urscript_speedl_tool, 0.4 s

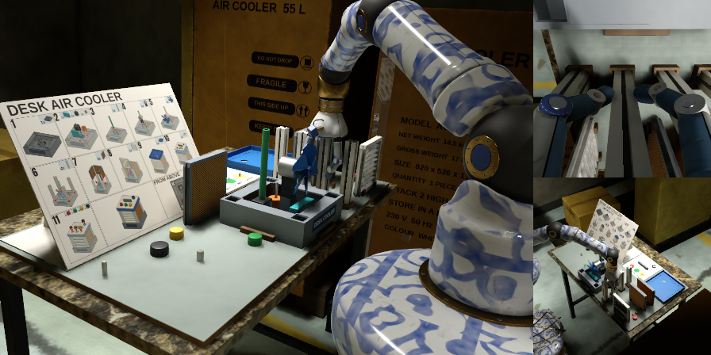R 163 346 1104, 0 100 0, -49 0 87, 23, tips 0 -17 146, 18 12 146, -16 10 146. Base. Camera 437, 2 32 95, 100 -6 0

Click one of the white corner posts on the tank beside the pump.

speedl(in_tool([0.003, 0.001, -0.172, 0.00, 0.00, 0.00]), a=5)
rq_move(242)
set_thumb([0.000, 0.002, -0.003])
set_index([-0.003, -0.003, -0.004])
set_middle([0.004, -0.001, -0.003])
set_base([0.000, 0.000, 0.000])
